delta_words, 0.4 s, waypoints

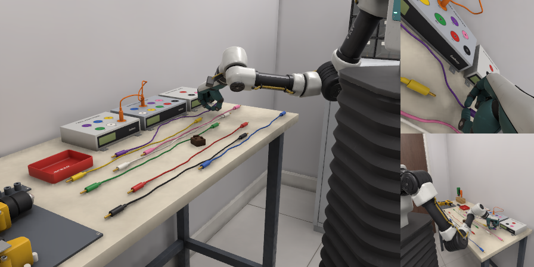R 33 375 1307, 11 96 26, -77 -9 64, 0, tips 18 34 107, 19 51 108, 6 44 68, -10 41 61, -22 41 54. Base. Camera 390, 0 33 94, 100 1 0

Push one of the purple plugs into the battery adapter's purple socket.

R right 6 down 14 tipaway 7 ccw 6 tipright 12t500501499i501497498m500500500r500500499l500500501 B500500500
